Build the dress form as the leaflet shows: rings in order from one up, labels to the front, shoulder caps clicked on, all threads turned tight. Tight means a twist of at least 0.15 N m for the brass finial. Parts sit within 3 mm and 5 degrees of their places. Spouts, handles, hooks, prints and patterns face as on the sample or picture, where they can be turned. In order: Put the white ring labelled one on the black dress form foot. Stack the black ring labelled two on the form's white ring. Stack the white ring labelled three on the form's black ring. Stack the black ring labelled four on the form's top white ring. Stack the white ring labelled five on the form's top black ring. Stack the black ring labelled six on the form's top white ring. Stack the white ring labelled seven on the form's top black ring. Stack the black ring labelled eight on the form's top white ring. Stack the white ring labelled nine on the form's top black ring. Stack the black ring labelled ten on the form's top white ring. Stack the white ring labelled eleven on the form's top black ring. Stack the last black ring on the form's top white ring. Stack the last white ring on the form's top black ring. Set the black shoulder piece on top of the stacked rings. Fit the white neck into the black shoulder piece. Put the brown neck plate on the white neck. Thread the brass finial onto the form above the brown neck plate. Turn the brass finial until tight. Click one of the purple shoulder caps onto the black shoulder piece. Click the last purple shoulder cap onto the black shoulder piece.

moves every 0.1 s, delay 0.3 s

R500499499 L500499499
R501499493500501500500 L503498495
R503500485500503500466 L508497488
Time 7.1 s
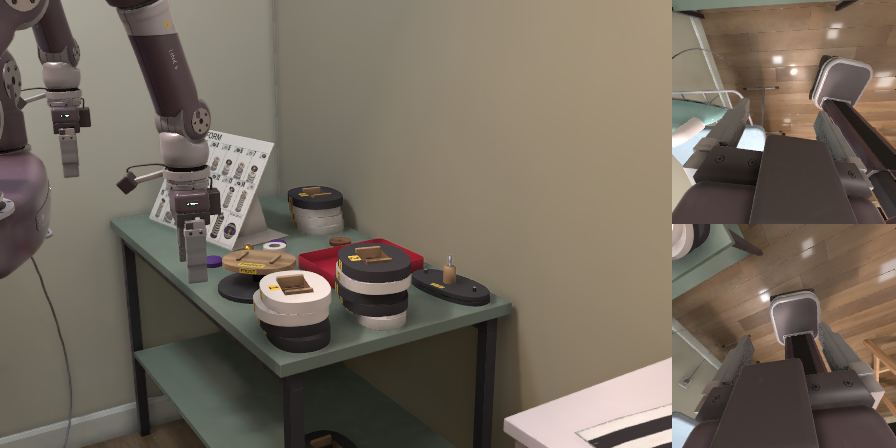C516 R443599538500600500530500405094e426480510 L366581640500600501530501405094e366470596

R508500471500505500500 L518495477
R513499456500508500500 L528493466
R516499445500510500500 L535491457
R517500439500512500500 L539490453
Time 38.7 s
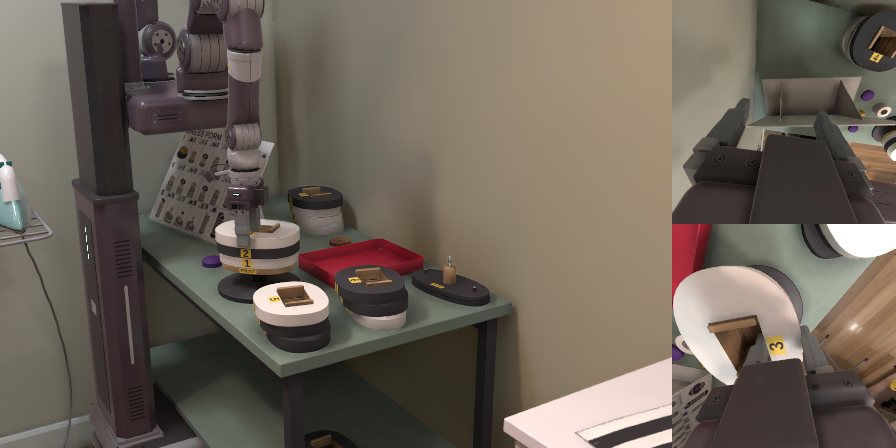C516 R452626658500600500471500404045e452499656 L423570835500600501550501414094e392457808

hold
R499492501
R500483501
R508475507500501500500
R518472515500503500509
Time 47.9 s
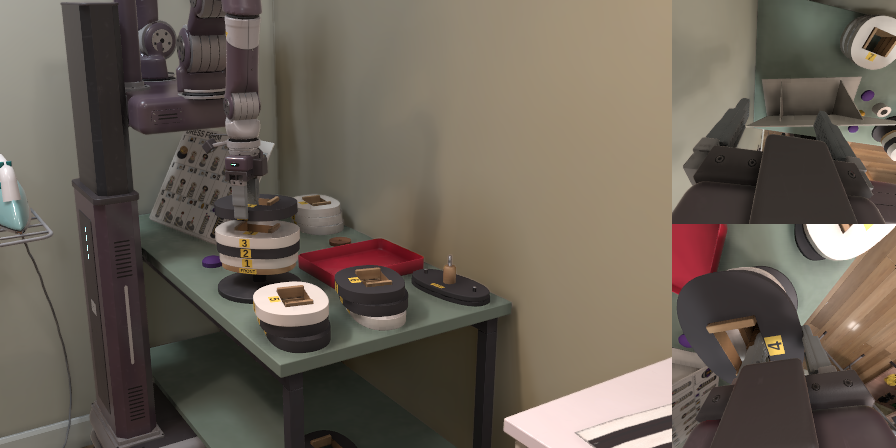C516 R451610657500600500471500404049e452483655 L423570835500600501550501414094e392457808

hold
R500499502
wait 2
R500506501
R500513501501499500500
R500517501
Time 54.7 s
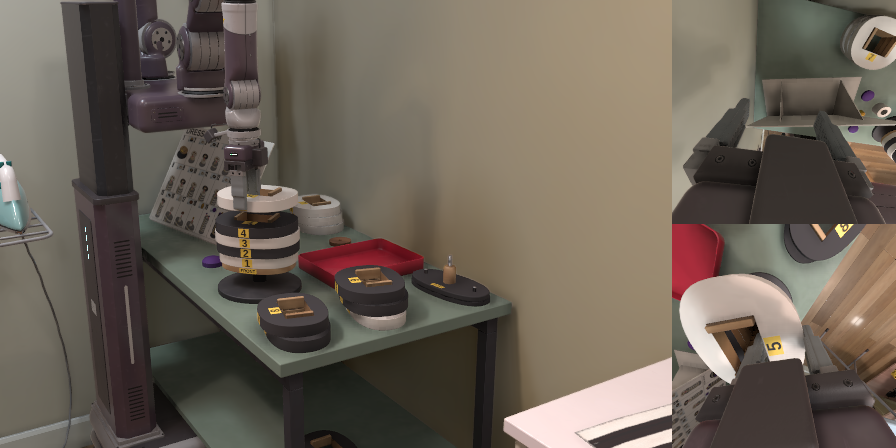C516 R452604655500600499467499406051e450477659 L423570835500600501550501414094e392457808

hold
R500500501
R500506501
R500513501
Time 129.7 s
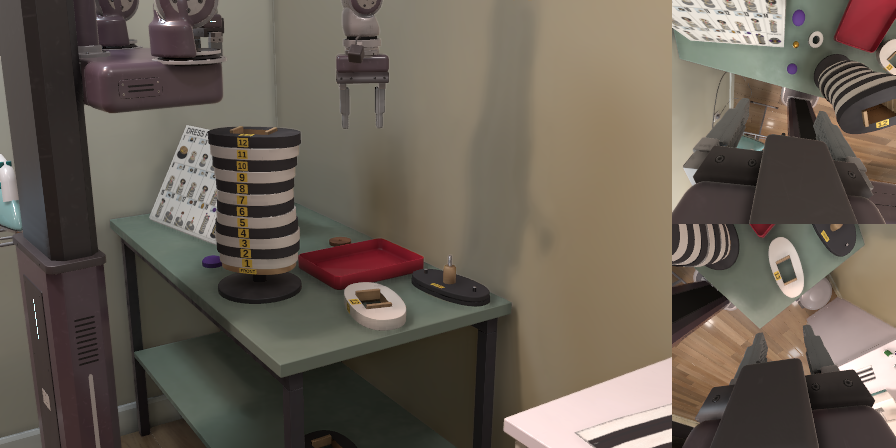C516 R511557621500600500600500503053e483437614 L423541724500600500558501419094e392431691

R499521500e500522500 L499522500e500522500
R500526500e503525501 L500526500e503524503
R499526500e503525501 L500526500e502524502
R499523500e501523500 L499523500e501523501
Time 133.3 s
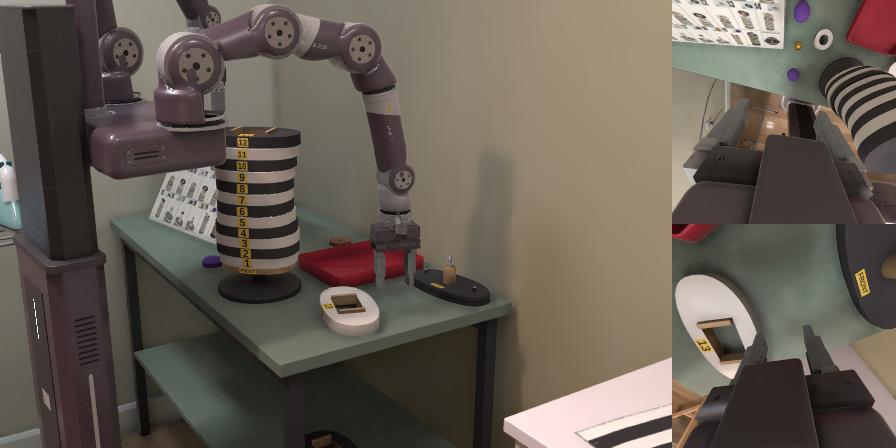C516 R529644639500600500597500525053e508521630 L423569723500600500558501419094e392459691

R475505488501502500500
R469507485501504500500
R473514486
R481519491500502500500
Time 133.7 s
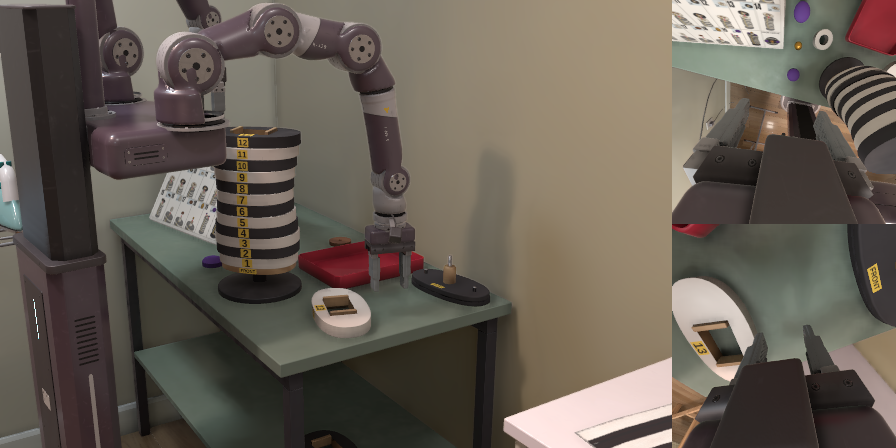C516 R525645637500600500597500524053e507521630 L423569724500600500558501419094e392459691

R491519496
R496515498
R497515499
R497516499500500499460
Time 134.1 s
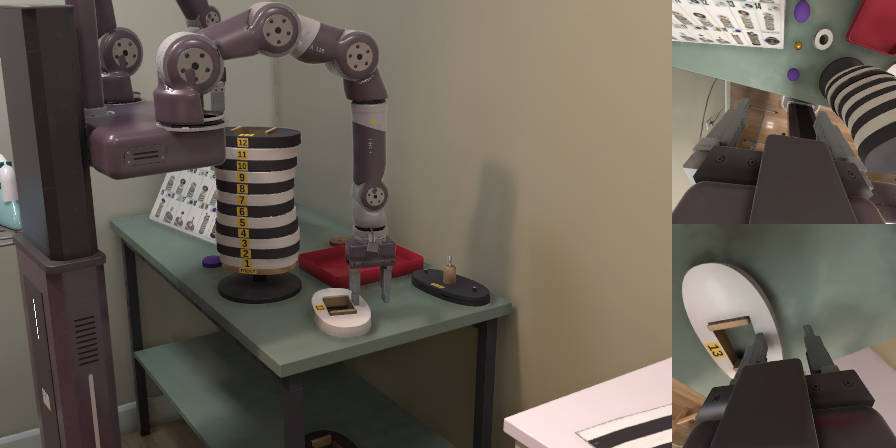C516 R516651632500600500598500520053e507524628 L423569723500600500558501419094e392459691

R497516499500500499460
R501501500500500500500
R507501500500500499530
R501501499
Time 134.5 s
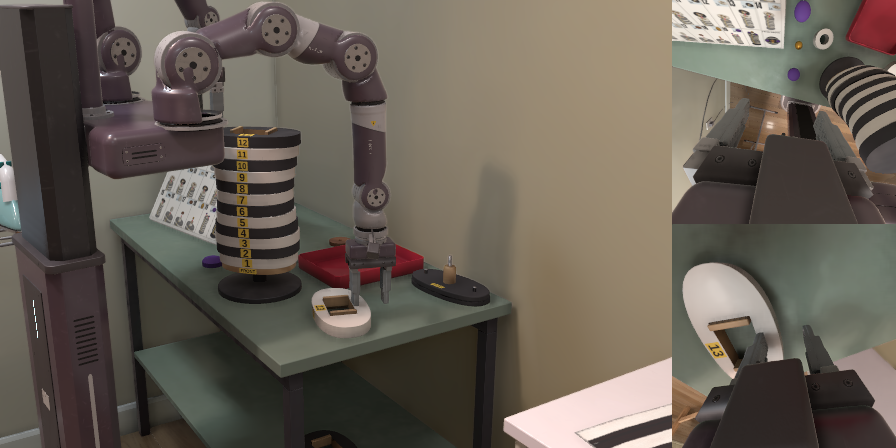C516 R514651632497600499598503520039e507525628 L422569724500600500558500419094e392459691

hold
hold
R498499499
R498498499501500499500
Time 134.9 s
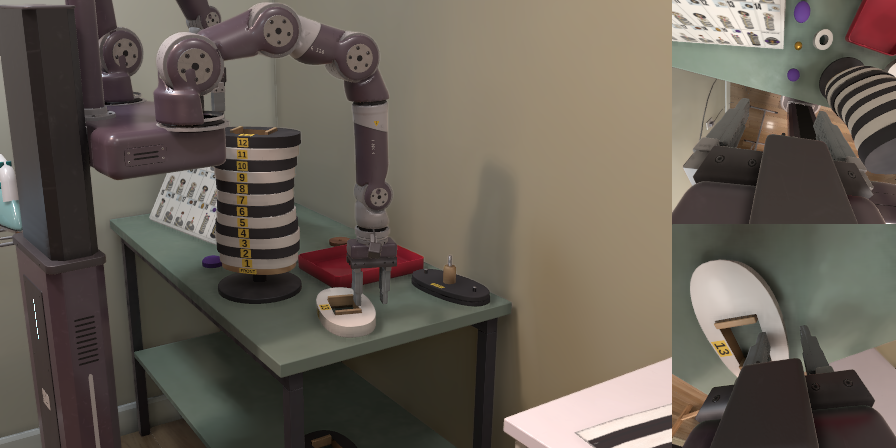C516 R516651632497600499598503520053e507525628 L423569724500600500558501419094e392459691

R499493499501500497500
R496490498501500497500e494491498
R491494495e489495496
R488501494e487502494 Le499500499
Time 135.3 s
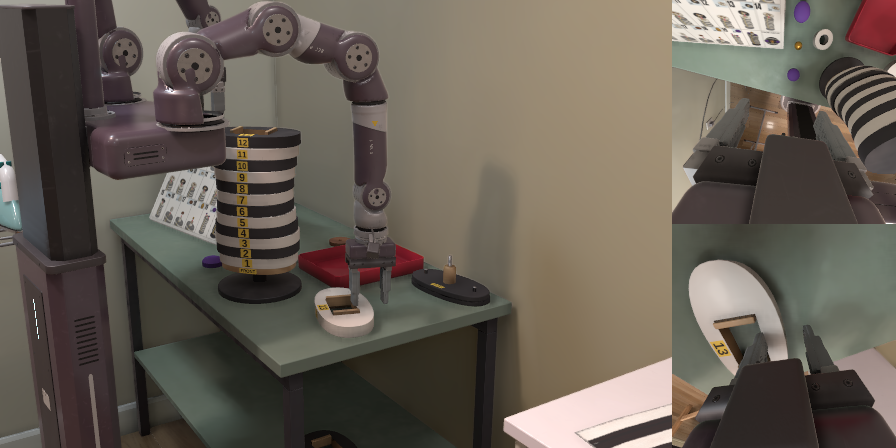C516 R516651632498600500598502520052e506525628 L423569724500600500558501419094e392459691

R491507496
R497511498
R499514500
R499512500
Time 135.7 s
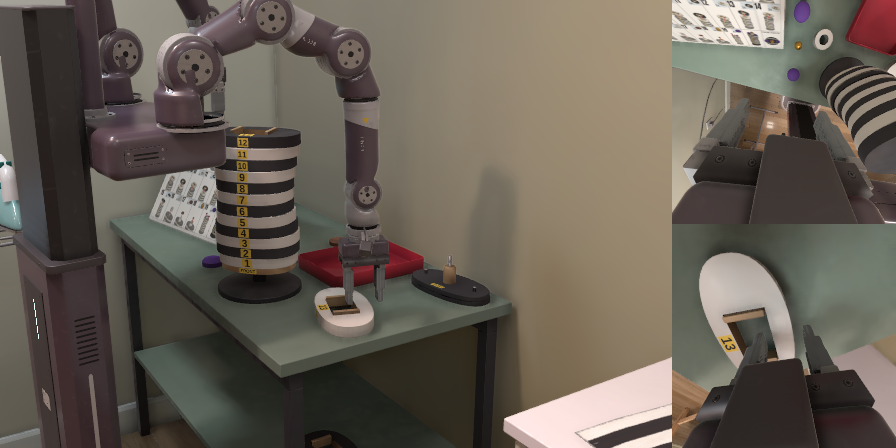C516 R512649630500600500598499520052e503523626 L423569723500600500558501419094e392459691

R499507500500501499500
R499502499500501499460
R500500500500500499460
R500499500500500500462
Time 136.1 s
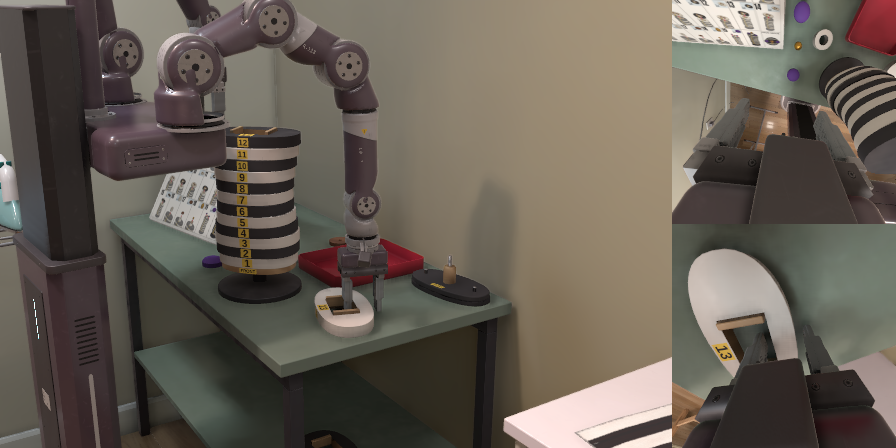C516 R512655630500600500598500520052e502528626 L423569724500600500558501419094e392459691

hold
R499497499
R499489499
R499478500
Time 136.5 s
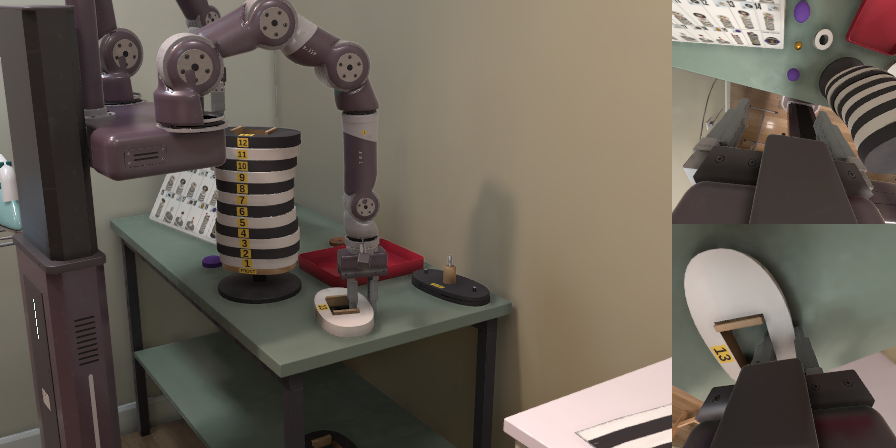C516 R512655630501600500598499519030e502529626 L423569723500600500558501419094e392459691

R498462501500499500500
R497450502500498500500
R496442503e497444502 Le500501500
R495439503500498501500e497441503 Le500502500
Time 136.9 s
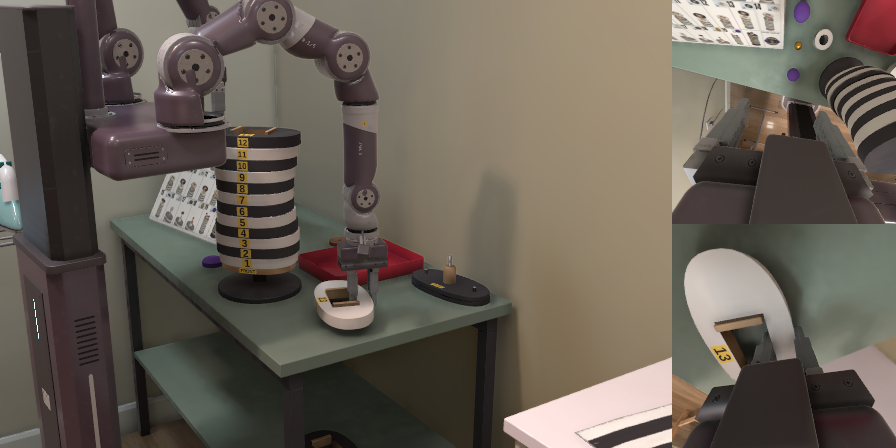C516 R512649630501600500598499519030e502525626 L423569723500600500558501419094e392459691

R495438503500498501500e493441501 Le500501500
R495438503500497501500e484442498 Le500501500
R496438504
R496437503500498501500
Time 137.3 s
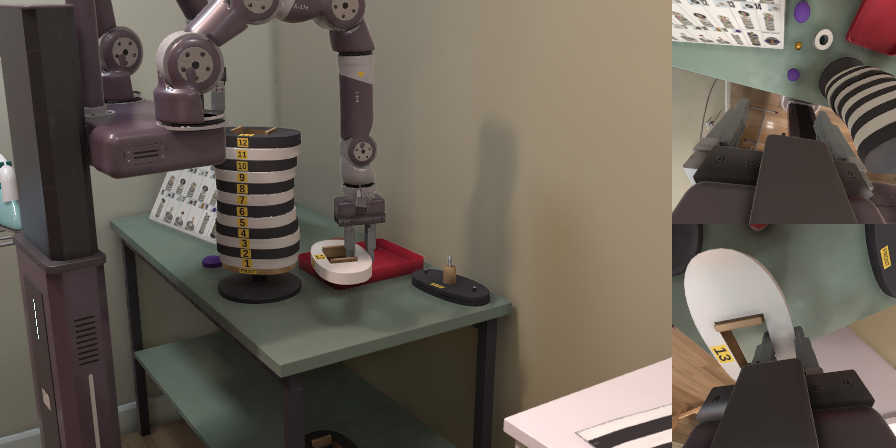C516 R511625631501600501598498522030e500502627 L423569724500600500558501419094e392459691

R495437503500498501500
R495437503500497501500
R496437504499497500500
R495438505499497500500
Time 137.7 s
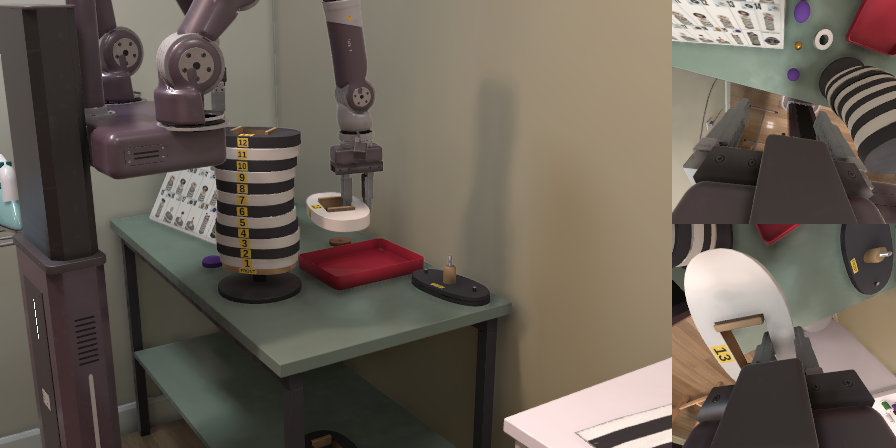C516 R509599633501600501597498525030e490478624 L423569724500600500558501419094e392460691

R491440509500495501500
R484446516500490501500
R473460528500483501500
R463476538500478501500
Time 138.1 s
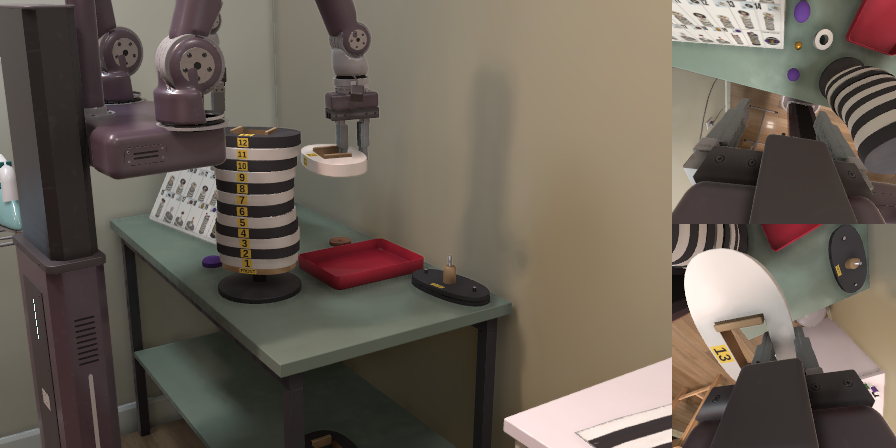C516 R507573635502600500596498529030e473460619 L423569724500600500558501419094e392460691

R457487544500475501500
R455493545500474501500
R454496544501473501500
R454496543501473501500
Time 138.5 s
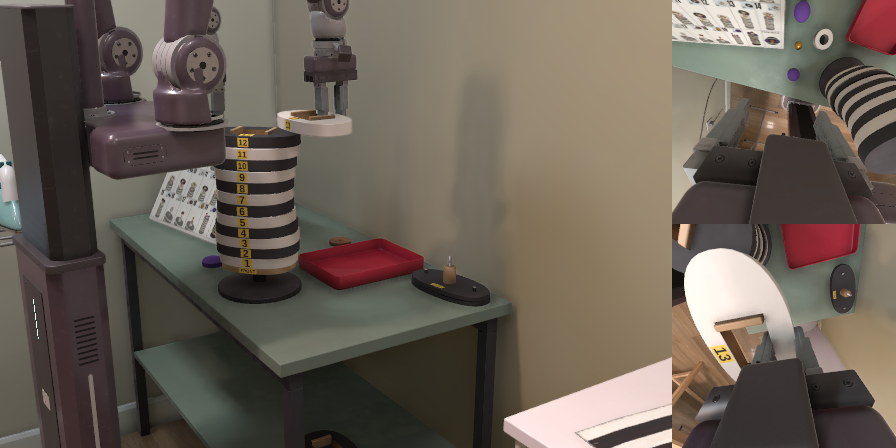C516 R495559647502600500585499552030e457452617 L423569723500600500558501419094e392460691

R453496542501474501500
R454496539500475501500
R459497534501478501500
R466498527501482501500
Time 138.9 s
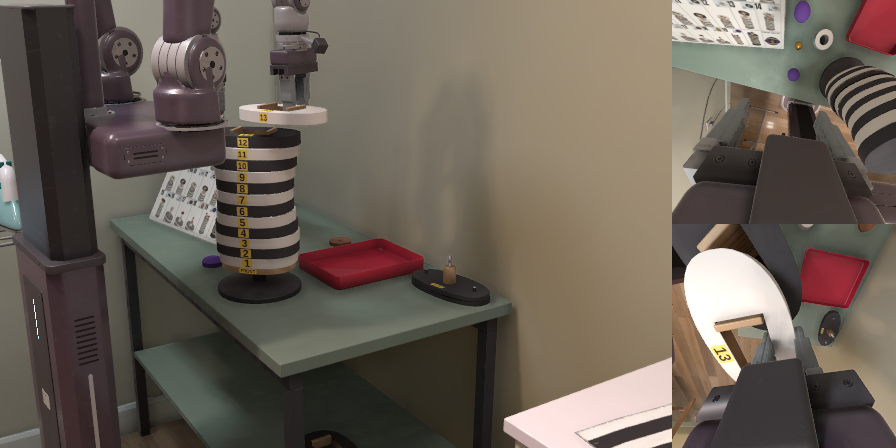C516 R476557665502600500560499580030e449451622 L423569724500600500558501419094e392460691

R476498519501487501500
R485498512500491501500
R493499506
hold
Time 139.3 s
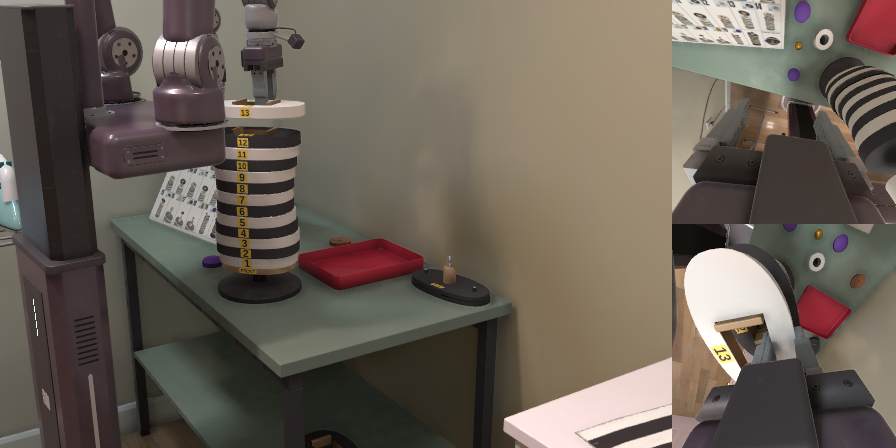C516 R460556678502600500534499594030e444452628 L423569724500600500558501419094e392460691

hold
hold
hold
hold
R501499498
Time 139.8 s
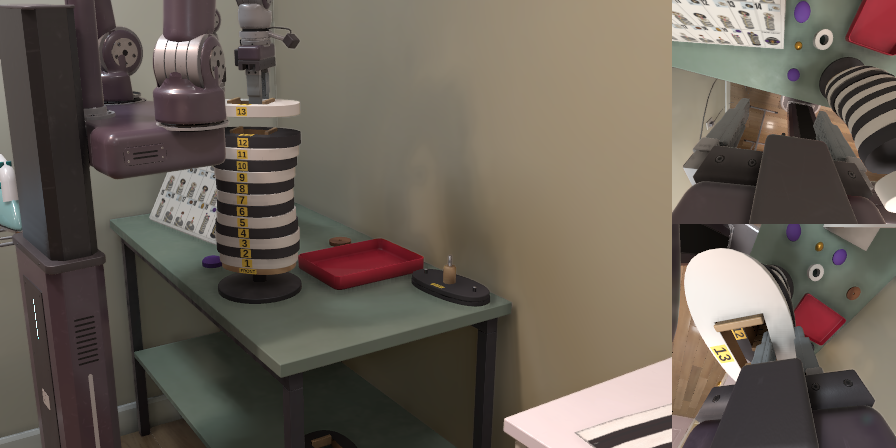C516 R457556680501600501529499596030e443452630 L423569724500600500558500419094e392460691

hold
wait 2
R500507499
R500514498
R500517498
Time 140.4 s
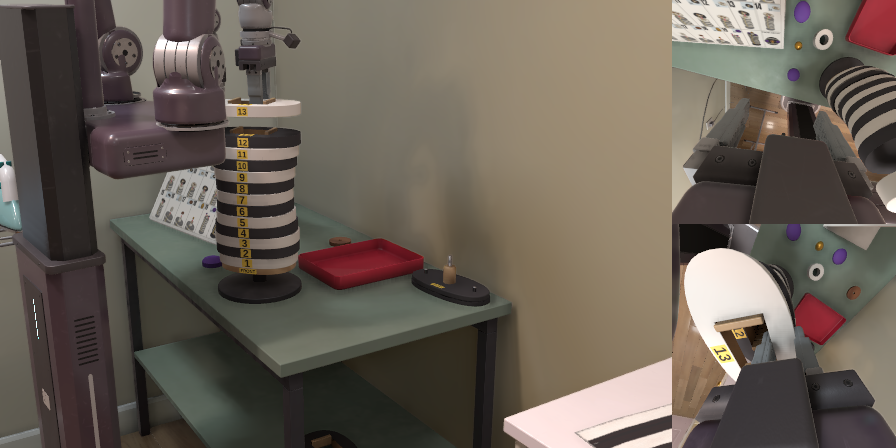C516 R458556680501600501529499596030e443452630 L423569724500600500558500419094e392460691

R500517498
R500515498
R500511498
R500505499
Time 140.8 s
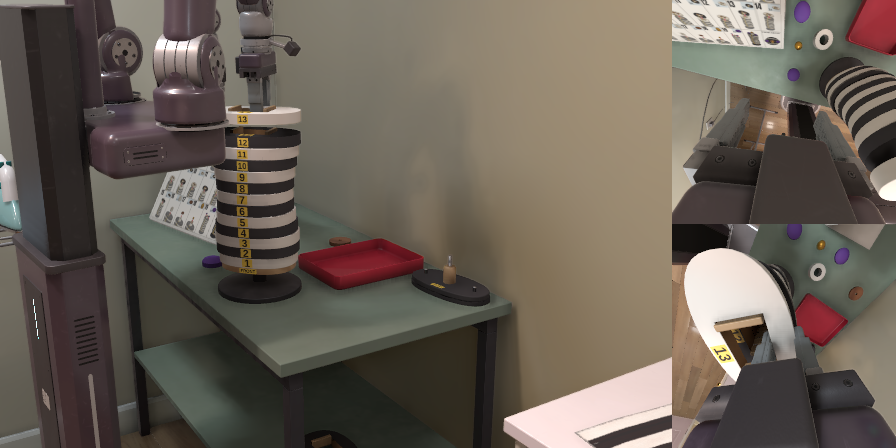C516 R458561680501600500529499596030e444454633 L423569724500600500558500419094e392460691

R500501499
R500500499500500500500
hold
hold
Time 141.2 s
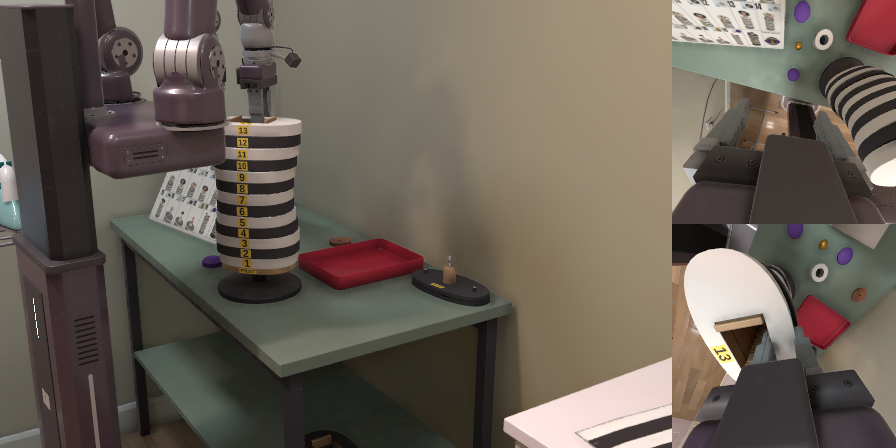C516 R458566679500600501529499596030e445456636 L423569724500600500558500419094e392460691

R500501499500500500518
hold
hold
hold
R499497499
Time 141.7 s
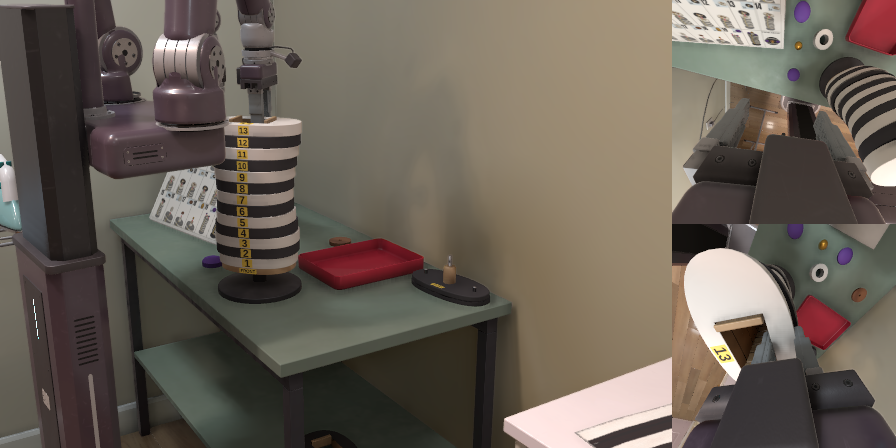C516 R458566679500600500529499596044e445456636 L423569724500600500558500419094e392460691

R499490499
R502481499501501500500
R512473497501507501500
R524471494500515501503
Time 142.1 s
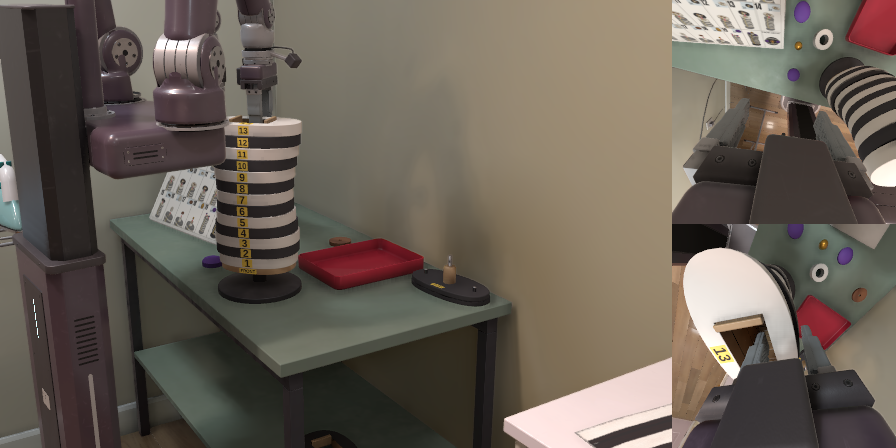C516 R458566679500600500529499596048e445456636 L423569724500600500558500419094e392460691

R540481491500524502500
R552493490501532503500
R559499489502536503500
R560503489502536502500
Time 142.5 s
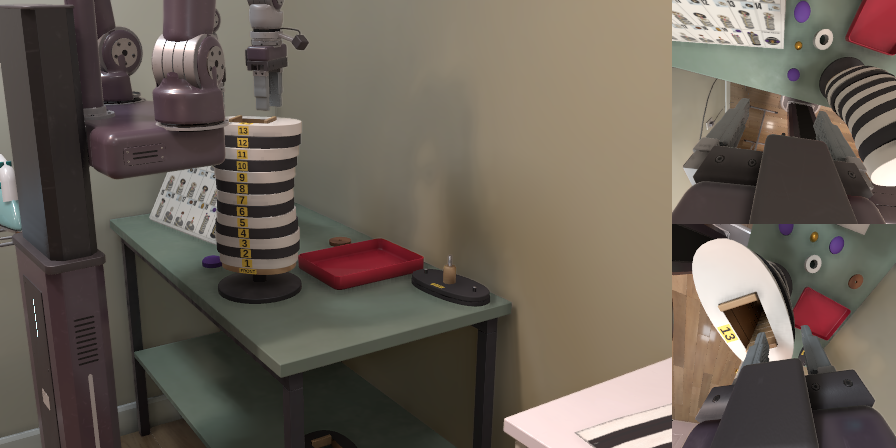C516 R465555678499600502542499591051e446453630 L423569724500600500558500419094e392460691

R556513489503535501500
R552525490503533501500
R548536490502530501500
R545544491502528500500
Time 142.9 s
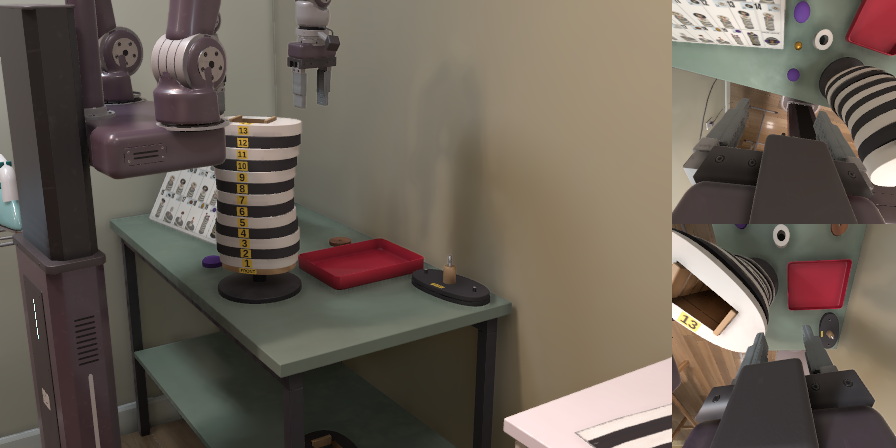C516 R489555675496600506581500559051e456454629 L423569724500600500558500419094e392460691

R543547491502526499500
R542548491503526499500
R542548491503526499500
R542548491503526499500
